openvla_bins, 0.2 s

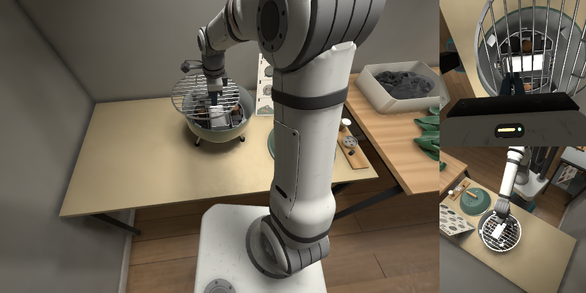R -21 -170 701, -1 55 84, -13 -83 54, 6. Camera 1490, 0 -55 -84

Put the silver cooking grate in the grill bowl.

155 138 131 128 128 128 1
